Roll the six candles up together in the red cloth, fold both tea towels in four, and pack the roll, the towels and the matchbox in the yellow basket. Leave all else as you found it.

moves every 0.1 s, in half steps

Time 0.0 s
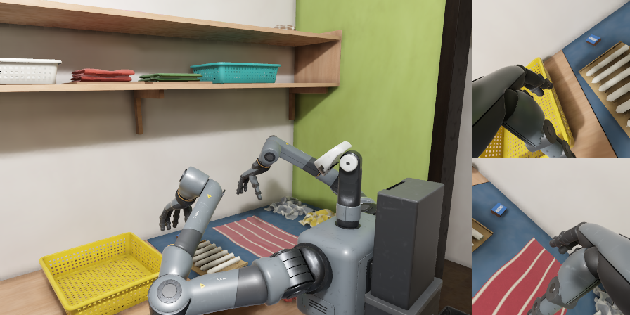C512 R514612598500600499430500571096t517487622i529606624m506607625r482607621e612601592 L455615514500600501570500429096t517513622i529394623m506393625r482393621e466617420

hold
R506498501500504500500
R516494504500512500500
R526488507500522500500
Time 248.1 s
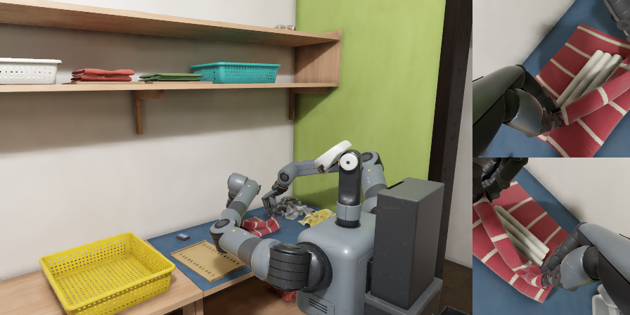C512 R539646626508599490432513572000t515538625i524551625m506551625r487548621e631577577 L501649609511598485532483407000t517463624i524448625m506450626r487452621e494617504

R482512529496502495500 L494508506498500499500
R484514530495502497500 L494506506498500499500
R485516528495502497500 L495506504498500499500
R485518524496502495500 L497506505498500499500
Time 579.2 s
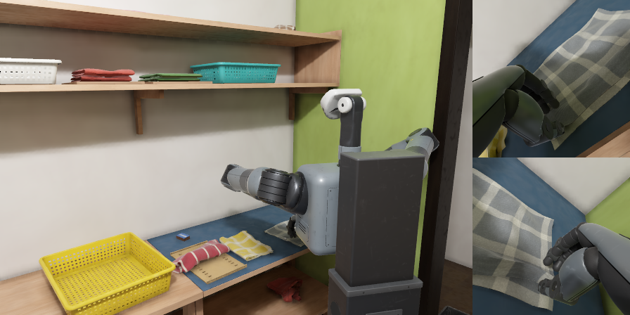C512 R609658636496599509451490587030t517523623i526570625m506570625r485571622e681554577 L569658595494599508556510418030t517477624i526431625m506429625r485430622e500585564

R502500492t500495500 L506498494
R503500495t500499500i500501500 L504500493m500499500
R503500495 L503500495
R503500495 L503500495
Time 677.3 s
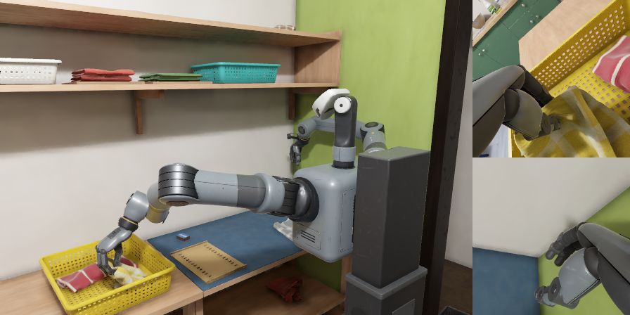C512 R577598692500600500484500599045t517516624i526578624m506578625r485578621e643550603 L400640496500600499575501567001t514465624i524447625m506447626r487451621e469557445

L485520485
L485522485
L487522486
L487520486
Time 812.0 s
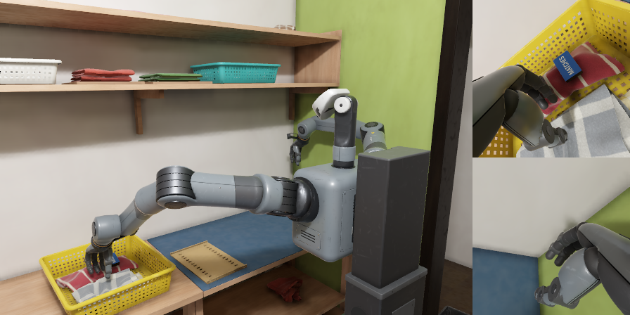C512 R577598692500600500484500599045t517516624i526578624m506578625r485578621e643550603 L387651512500600500570500428042t517483624i526424625m506424625r485424621e467559448

L501474498
L501472494
L502472492
L503472486
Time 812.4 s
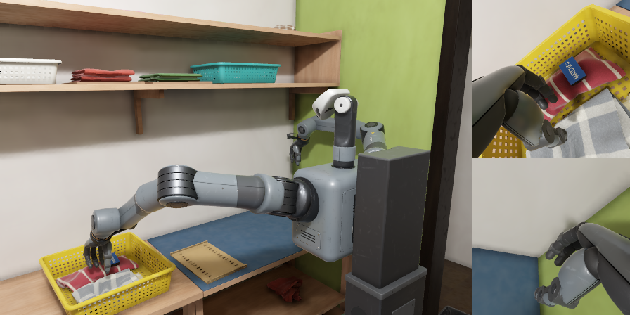C512 R577598692500600500484500599045t517516624i526578624m506578625r485578621e643550603 L387645511500600500570500428042t517483624i526424625m506424625r485424621e468558445

L502474480499498502500
L504476477
L505476475
L505476471
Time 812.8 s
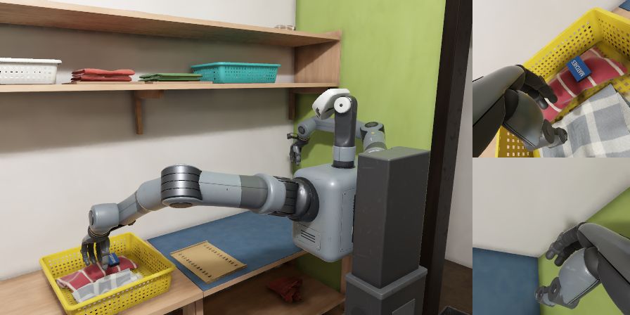C512 R577598692500600500484500599045t517516624i526578624m506578625r485578621e643550603 L388638505499600500570501429042t517483624i526424625m506424625r485424621e472556440

L507478467
L506480464
L505482462499498497500
L506484460
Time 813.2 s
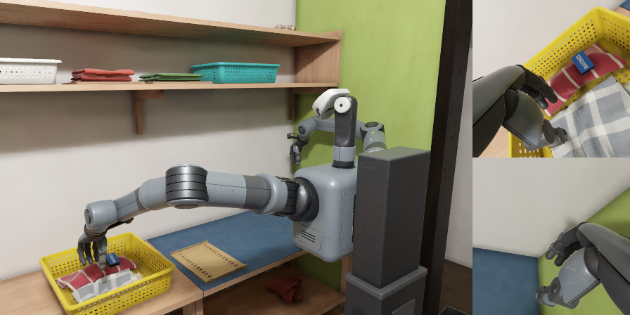C512 R577598692500600500484500599045t517516624i526578624m506578625r485578621e643550603 L389634497500600500571500430042t517483624i526424625m506424625r485424621e476555435

L506486460
L505490457500498500500
L505492457
L505494457
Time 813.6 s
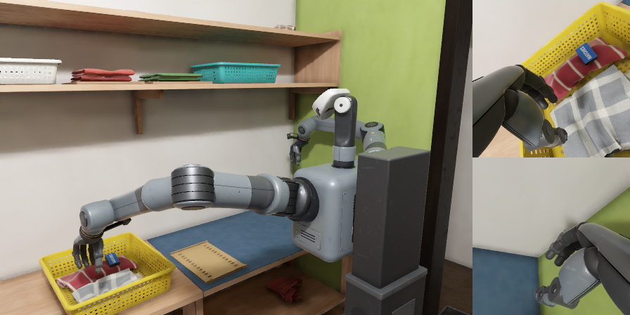C512 R577598692500600500484500599045t517516624i526578624m506578625r485578621e643550603 L390632488500600500572500430042t517483624i526424625m506424625r485424621e480554430

L504496459
L503498461500498500500e518506480
L504498463
L504498468500498500500
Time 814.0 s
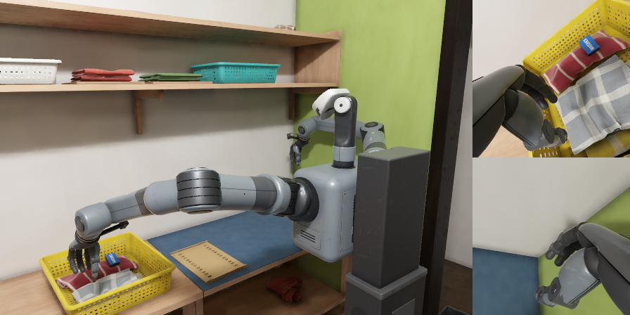C512 R577598692500600500484500599045t517516624i526578624m506578625r485578621e643550603 L391631481500600500572500431042t517483624i526424625m506424625r485424621e484555426

L504500468
L503500474
L500500479500498500500
L501500487
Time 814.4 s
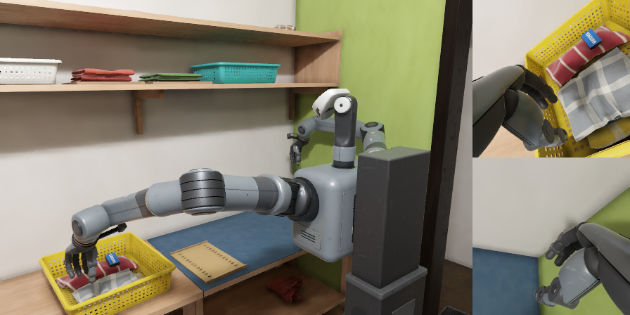C512 R577598692500600500484500599045t517516624i526578624m506578625r485578621e643550603 L392632475500600500573500432042t517483624i526424625m506424625r485424621e486555424

L501500489
hold
hold
hold
L503500504498504499500t500492500i499506500m500506500r500505500
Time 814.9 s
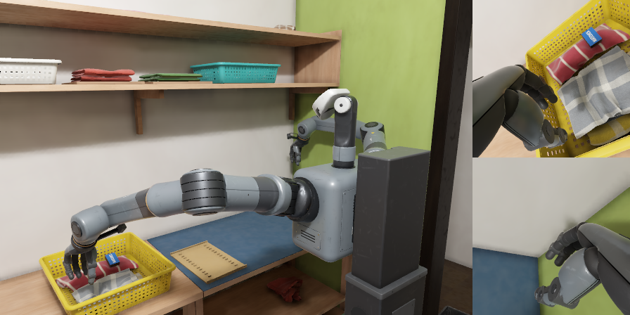C512 R577598692500600500484500599045t517516624i526578624m506578625r485578621e643550603 L392632473500600500573500432042t517483624i526424625m506424625r485424621e486555423

L505500507496510498500t500487500i499512500m500511500r501511500
L511502513497514496500t500487500i499512500m500512500r501512500
L516504516496514495500t500495500i499506500m500505500r500505500
L521504521495514497500m500502500r500504500
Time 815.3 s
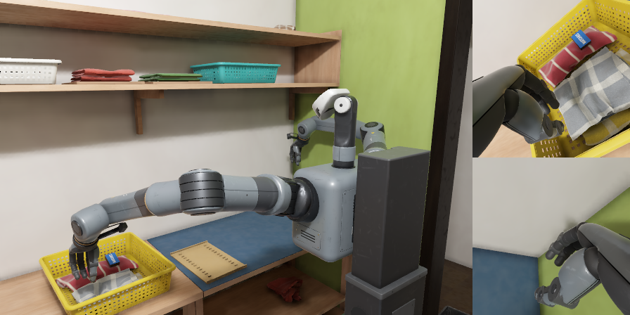C512 R577598692500600500484500599045t517516624i526578624m506578625r485578621e643550603 L394632475502600498568497427019t517471624i525436625m506435625r486435621e485555424

L523504524496514498500t500495499i500504499m500502500r500503500
L527506526497514496500t500498500i500502500r500502500
L530508528497512496500t500495498i500503499r500501500
L531510531497512496500t500501500i500499500m500501500
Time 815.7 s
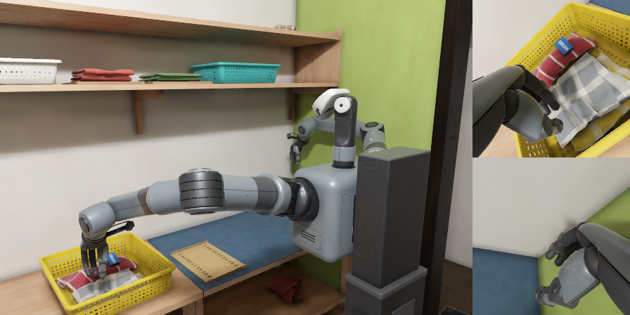C512 R577598692500600500484500599045t517516624i526578624m506578625r485578621e643550603 L400633481504600494559493419013t517467623i525439625m506437625r486437621e485555424

L529512530496512495500t500501500m500501500
L529514530496512498500
L528514527496512498500
L526516523497510496500
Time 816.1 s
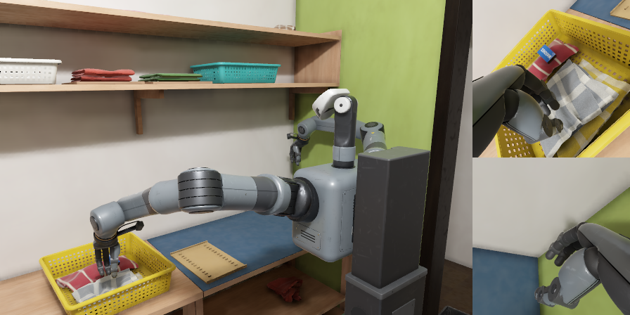C512 R577598692500600500484500599045t517516624i526578624m506578625r485578621e643550603 L406636488505599491551490415013t517468623i525438625m506438625r486437621e485554425

L525520521497510496500
L523522520498508499500
L520522518498508499500
L517520514498508499500
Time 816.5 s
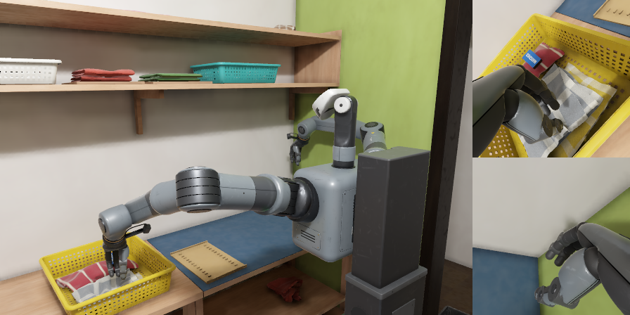C512 R577598692500600500484500599045t517516624i526578624m506578625r485578621e643550603 L411641492506599489545487412014t517468623i525438625m506438625r486437621e483554426

L517522511498508499500
L513522509498506499500
L511522508498506499500
L509520505498506499500
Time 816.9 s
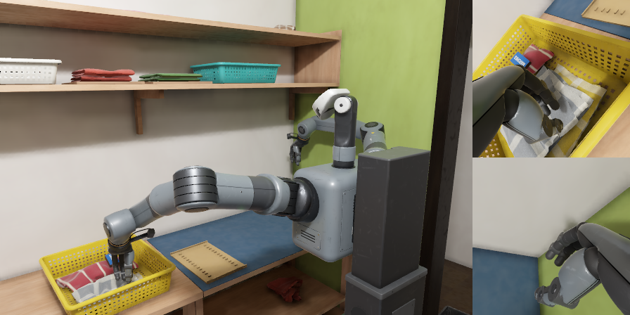C512 R577598692500600500484500599045t517516624i526578624m506578625r485578621e643550603 L414646494506599487540486410014t517468623i525438625m506438625r486437621e481555428

L507516504498506499500
L505514503498506499500
L505512503498506499500
L504508502496506498500
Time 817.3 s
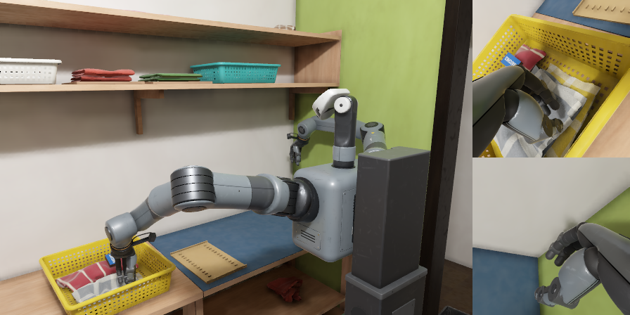C512 R577598692500600500484500599045t517516624i526578624m506578625r485578621e643550603 L416649495506599485536484408014t517468623i525438625m506438625r486437621e480555430

L502504501496506498500
hold
L500500500500502500500
L500500500
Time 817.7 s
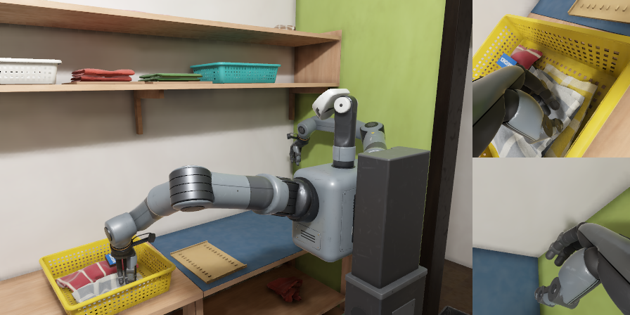C512 R577598692500600500484500599045t517516624i526578624m506578625r485578621e643550603 L416650495506598483533482407014t517468623i525438625m506438625r486437621e479555431

hold
hold
L498502499
L496506498
L493508496
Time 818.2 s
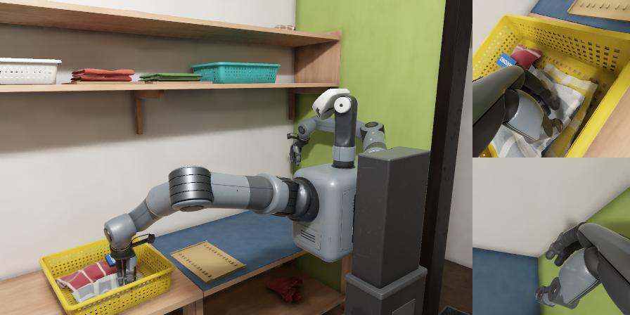C512 R577598692500600500484500599045t517516624i526578624m506578625r485578621e643550603 L416651495506598483533482407014t517468623i525438625m506438625r486437621e478555431

L491510495
L493514496
L495514497
L495514497
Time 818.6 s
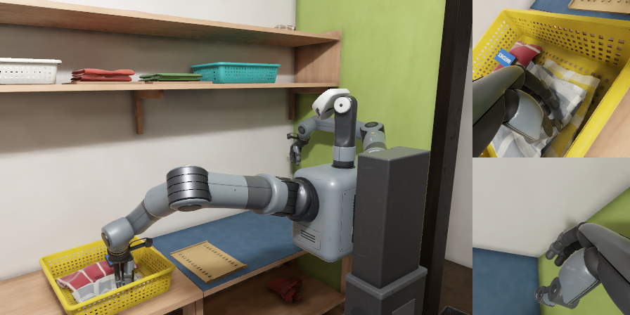C512 R577598692500600500484500599045t517516624i526578624m506578625r485578621e643550603 L414653494506598483533482407014t517468623i525438625m506438625r486437621e477555433

L495514497
L496514498
L499514497
L501512498
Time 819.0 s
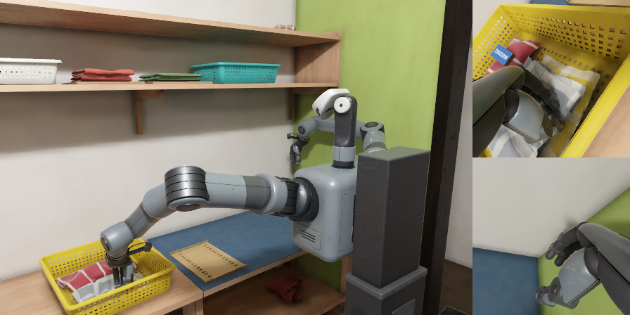C512 R577598692500600500484500599045t517516624i526578624m506578625r485578621e643550603 L413657494506598483533482407014t517468623i525438625m506438625r486437621e476556434

L500508500
hold
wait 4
L502500501
L504500505
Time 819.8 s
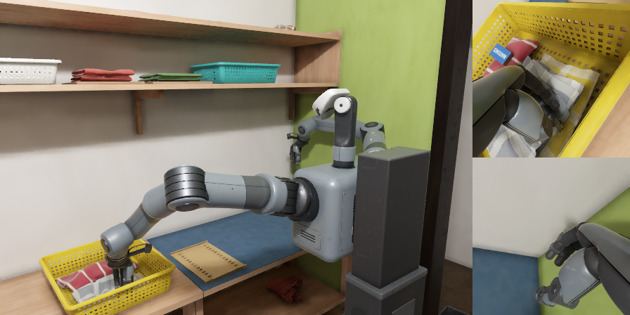C512 R577598692500600500484500599045t517516624i526578624m506578625r485578621e643550603 L413658494506598483533482407014t517468623i525438625m506438625r486437621e475556435

L506500506
L506500506
L506500506
L506500506
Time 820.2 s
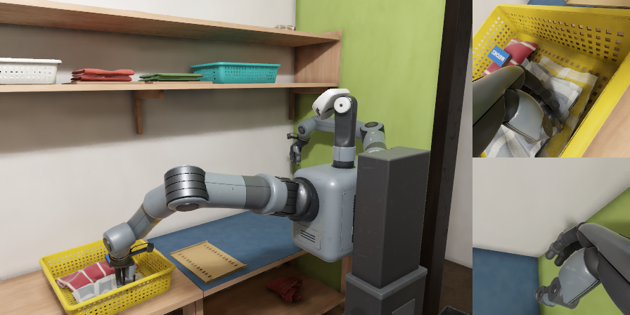C512 R577598692500600500484500599045t517516624i526578624m506578625r485578621e643550603 L415658495506598483533482407014t517468623i525438625m506438625r486437621e475556435

L506500506
L508500507
L509500505
L507500504
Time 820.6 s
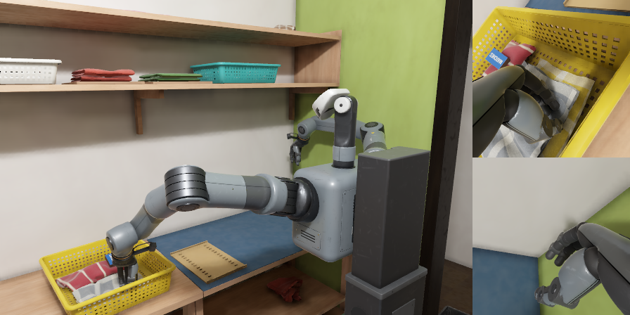C512 R577598692500600500484500599045t517516624i526578624m506578625r485578621e643550603 L416658496506598483533482407014t517468623i525438625m506438625r486437621e476556434

L506500506
L506500506
L508500507
L506500506
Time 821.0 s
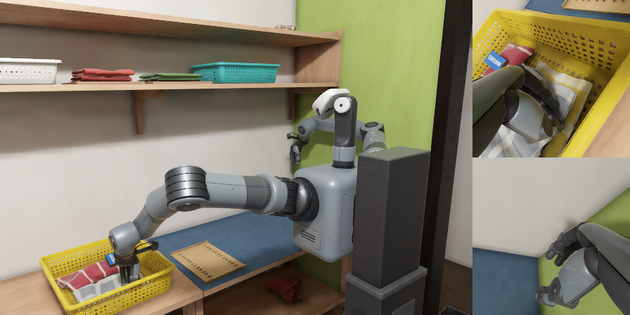C512 R577598692500600500484500599045t517516624i526578624m506578625r485578621e643550603 L418658498506598483533482407014t517468623i525438625m506438625r486437621e476556434

L505500503
L505500503
hold
hold
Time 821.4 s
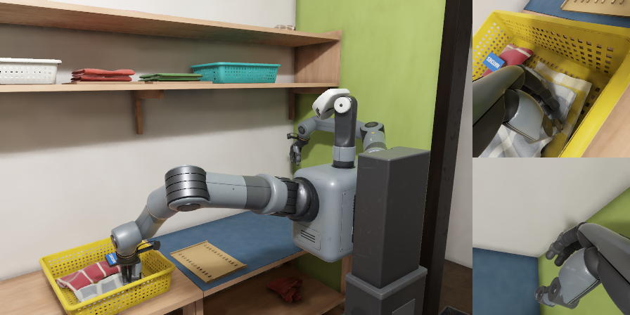C512 R577598692500600500484500599045t517516624i526578624m506578625r485578621e643550603 L418658498506598483533482407014t517468623i525438625m506438625r486437621e476556434

hold
L500494500
L499486502
L499478502
L497472501
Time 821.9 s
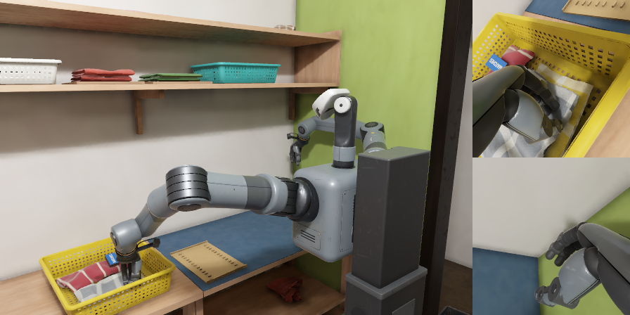C512 R577598692500600500484500599045t517516624i526578624m506578625r485578621e643550603 L418656499506598483533482407014t517468623i525438625m506438625r486437621e477555433

L497470501
L497472501
L497476501
L499484502
